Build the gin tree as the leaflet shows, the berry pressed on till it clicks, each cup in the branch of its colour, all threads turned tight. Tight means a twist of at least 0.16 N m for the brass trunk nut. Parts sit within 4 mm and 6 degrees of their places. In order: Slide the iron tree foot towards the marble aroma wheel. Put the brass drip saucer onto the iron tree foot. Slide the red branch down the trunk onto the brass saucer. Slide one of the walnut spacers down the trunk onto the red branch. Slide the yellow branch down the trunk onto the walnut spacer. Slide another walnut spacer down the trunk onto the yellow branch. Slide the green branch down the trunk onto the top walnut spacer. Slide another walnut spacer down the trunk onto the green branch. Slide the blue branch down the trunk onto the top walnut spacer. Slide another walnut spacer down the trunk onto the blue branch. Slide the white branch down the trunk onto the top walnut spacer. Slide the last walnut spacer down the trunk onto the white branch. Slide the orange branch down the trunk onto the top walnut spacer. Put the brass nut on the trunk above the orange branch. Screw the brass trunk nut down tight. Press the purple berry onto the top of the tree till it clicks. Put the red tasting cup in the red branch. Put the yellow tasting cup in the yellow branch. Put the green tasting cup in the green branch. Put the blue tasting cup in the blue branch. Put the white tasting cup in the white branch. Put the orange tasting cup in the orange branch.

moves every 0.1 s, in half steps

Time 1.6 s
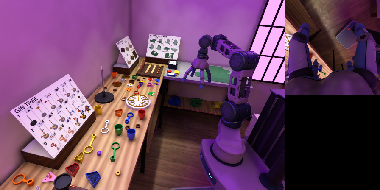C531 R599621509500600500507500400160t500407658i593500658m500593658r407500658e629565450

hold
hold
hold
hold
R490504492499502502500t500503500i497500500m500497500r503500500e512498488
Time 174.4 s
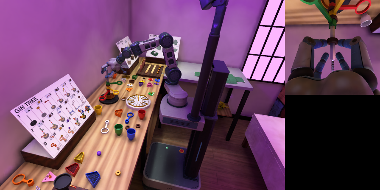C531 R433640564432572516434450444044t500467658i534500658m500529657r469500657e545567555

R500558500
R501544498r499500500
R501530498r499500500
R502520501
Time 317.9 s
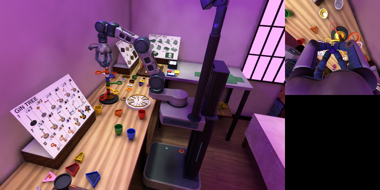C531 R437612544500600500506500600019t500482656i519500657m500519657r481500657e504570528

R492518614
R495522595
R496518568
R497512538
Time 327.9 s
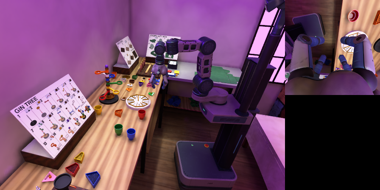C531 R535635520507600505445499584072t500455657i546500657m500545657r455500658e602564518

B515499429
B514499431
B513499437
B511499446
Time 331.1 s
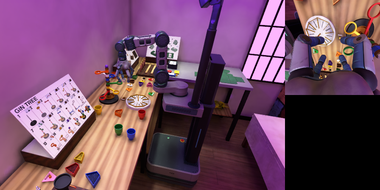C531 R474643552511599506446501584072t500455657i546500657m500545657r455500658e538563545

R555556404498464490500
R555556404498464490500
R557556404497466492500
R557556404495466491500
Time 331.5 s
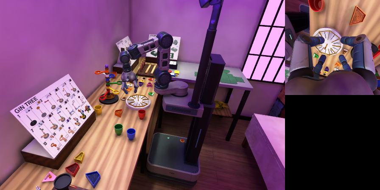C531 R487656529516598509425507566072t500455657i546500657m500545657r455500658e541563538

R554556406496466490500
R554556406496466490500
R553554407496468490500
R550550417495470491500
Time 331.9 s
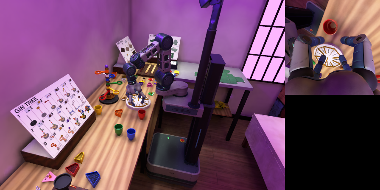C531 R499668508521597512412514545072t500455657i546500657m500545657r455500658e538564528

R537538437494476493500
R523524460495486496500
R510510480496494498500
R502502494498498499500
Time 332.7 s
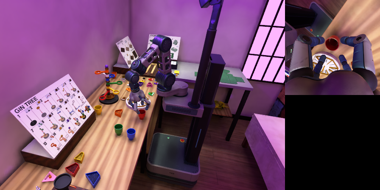C531 R505674499523597512407518533072t500455657i546500657m500545657r455500658e535565522

R509530504
R513546505
R512552507
R508544506
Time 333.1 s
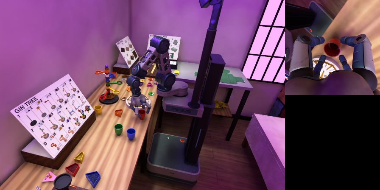C531 R507684500524596512408519533072t500455657i546500657m500545657r455500658e531566519

R504526502
R500512500
hold
hold
hold
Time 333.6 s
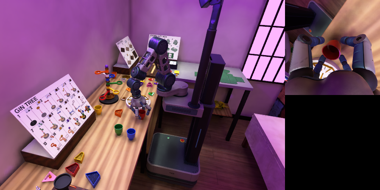C531 R507687500523596512407518533072t500455657i546500657m500545657r455500658e529567517

hold
Rt500511500i489500500m500489500r511500500
Rt500506499i491500498m500491498r509500498
Rt500503500i497500500m500496500r504500500
Rt500504500i496500500m500496500r505500500
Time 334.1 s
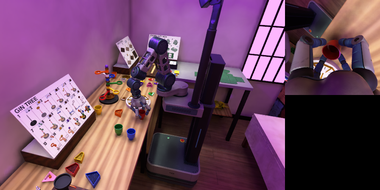C531 R507687500523597512407518533058t500461657i538500656m500538656r462500657e529567517

Rt500503501r503500501
Rt500504501
Rt500503499i496500499m500495499r505500499
Rt500510496i485500495m500484495r516500494
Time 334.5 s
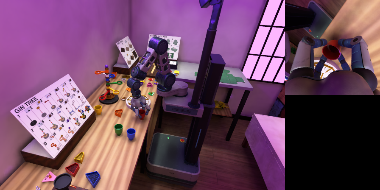C531 R507687500523596512407518533052t500464658i536500657m500535657r465500658e529567517

Rt500517492i475500489m500475489r526500488
Rt500513495i479500491m500479491r522500491
R500494500i481500492m500481492r519500492
R502482501i480500492m500480492r520500492
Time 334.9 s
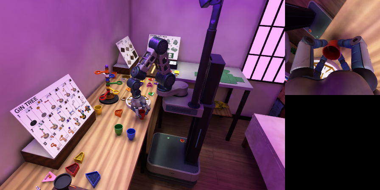C531 R507686500523596512407518533047t500467656i534500656m500533657r467500656e529567517

R497464503i479500491m500479490r521500491
R488442508
R463436521500502500500
R436444540
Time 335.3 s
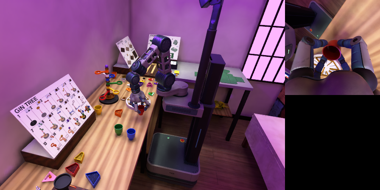C531 R504676502523597511408518533047t500467656i534500656m500533656r468500656e534565523

R413456548500504500500
R400464547500508500500
R398468542503510499500t500513495i478500491m500478491r522500491
R398468538502512501500
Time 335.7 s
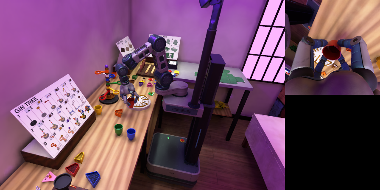C531 R484667511524597510409518538047t500467656i534500656m500533656r468500656e525566528

R395470534502514501500
R395470534500516500500
R394474536499516502500
R395480539501516503500
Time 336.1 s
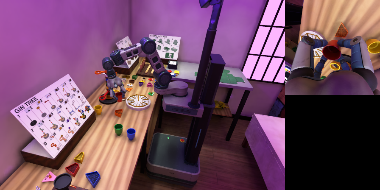C531 R462661519525597508414518548047t500467656i533500656m500533656r468500656e511572531

R395488543502516501500
R395496545500516500500
R400504549499516502500
R408512551499516502500
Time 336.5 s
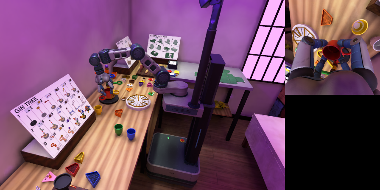C531 R440659529526596505421519558047t500467656i533500656m500533656r468500656e493586536

R428516544499512502500
R451514534500508500500
R473506517
R488504504
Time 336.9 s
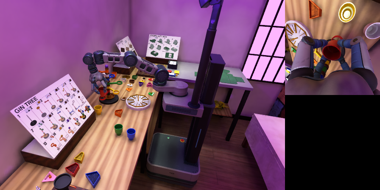C531 R429662536527596503425519563047t500467656i533500656m500533656r468500656e483600543

hold
hold
hold
R500508500500500504500
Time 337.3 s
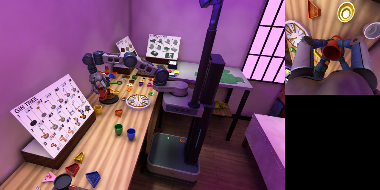C531 R428662536526596503424519563047t500467656i533500656m500533656r468500656e483601543

R503518499501500509500
R504528500501500509500
R502534501e508486490
R500534500e502498486
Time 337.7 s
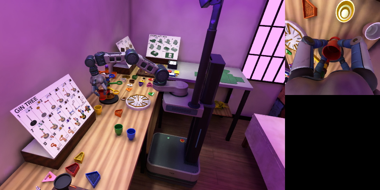C531 R429668536522598503424515563047t500467656i533500656m500533656r468500656e485596543

R501528498502500501500
R502520501
R501514503
hold
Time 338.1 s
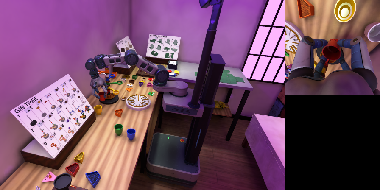C531 R429673536521598504424514563047t500467656i533500656m500533656r468500656e485596542

hold
R500500500
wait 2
Rt500506498i488500496m501489496r511500496
Rt500499500i501500500m500499500r501500500
Rt500498500i502500500m500502500r498500500
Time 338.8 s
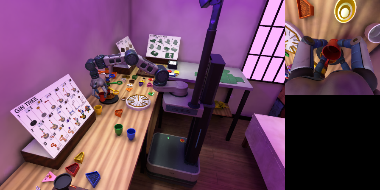C531 R429673536521598504424514563049t500466656i534500656m500533656r467500656e485596542

Rt500496500i504500500m500504500r496500500
Rt500491500i509500500m500510500r490500500
Rt500490501i510500501m500511501r489500501
Rt500493501i507500501m500508501r492500501
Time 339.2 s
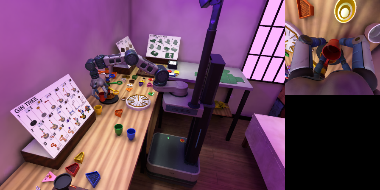C531 R429673536521598504424514563061t500459656i540500657m500539657r461500657e485596542

hold
R498494499
R496480500r499500500
R500456496499500502500
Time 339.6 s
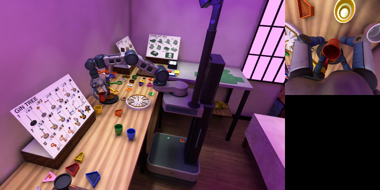C531 R428671536521598504424514563071t500455657i545500657m500545658r455500658e485597542

R509430489498500504500
R526412478500502506500
R545410469498504510500
R565418458500510511500
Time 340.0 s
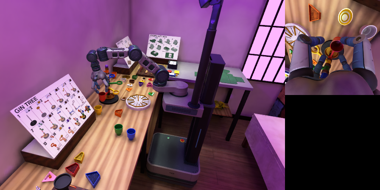C531 R433655532516599503424511564071t500455657i545500657m500545658r455500658e493585540

R576432447501522507500e589426463
R573456439504536506500e580446457
R566484430504546506500
R533520436504544506500
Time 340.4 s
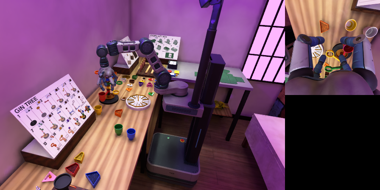C531 R448645519510599502441505580071t500455657i545500657m500545658r455500658e511572532

R483556452501532507500
R443580470500520506500
R425586482499510508500
R425580488498504510500
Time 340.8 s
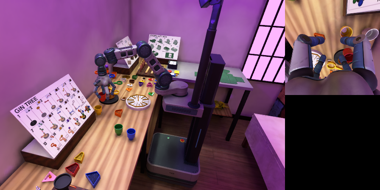C531 R439659511506600501455501589071t500454657i545500657m500545658r455500658e504578527

R427574494498502510500
R439562496499500508500
R456542497
R475522498498498504500
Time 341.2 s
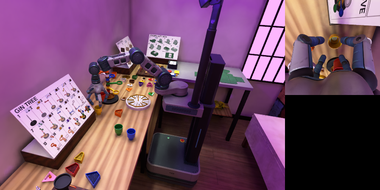C531 R427672509502600501456500590071t500454657i545500657m500545658r455500658e494588525

R488508502
R497502503
R499500502499500502500
hold
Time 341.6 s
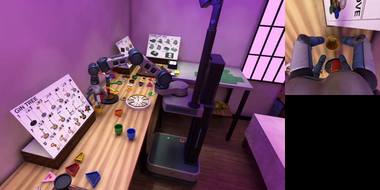C531 R425673510500600500456500590071t500454657i545500657m500545658r455500658e493589526

hold
R500514500
R500530500
R500548500
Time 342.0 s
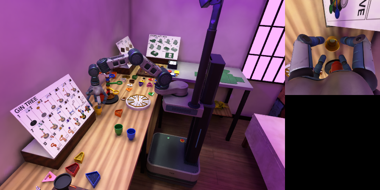C531 R425676510500600500456500590071t500454657i545500657m500545658r455500658e492590525

R500554500
R502544501
R500526500
R500510500
